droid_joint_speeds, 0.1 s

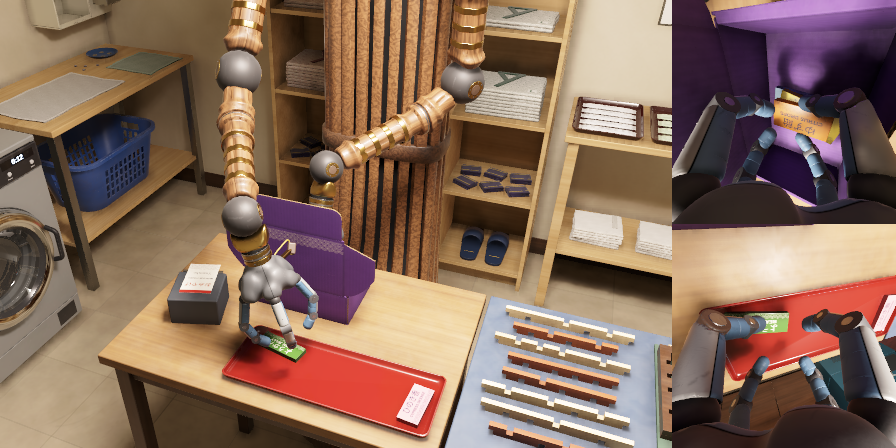R joints 7 25 -47 54 36 -63 -15, 645 35 81, 3 31 -95, 76 61 22, 76, tips 0 -48 179, 47 0 179, 0 48 179, -48 0 179. L joints -13 -13 -24 87 -24 -57 92, 440 -5 58, 42 0 -91, -63 -72 -29, 52, tips 0 42 178, 31 0 174, 0 -30 174, -43 -2 178. Torso joints 724. Base. Camera 1562 538 1026, -78 -32 -54, -38 92 0

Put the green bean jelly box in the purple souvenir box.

[-0.38, 0.15, 0.00, -0.40, -0.16, 0.19, 0.54, 0.61, 0.000, 0.000, 0.000, 0.000, 0.000, 0.000, 0.000, 0.000, 0.000, 0.000, 0.000, 0.000, 0.00, 0.00, 0.00, 0.00, 0.00, 0.00, 0.00, 0.81, 0.000, 0.000, 0.000, 0.000, 0.000, 0.000, 0.000, 0.000, 0.000, 0.000, 0.000, 0.000, 0.000, 0.000, 0.000, 0.00]
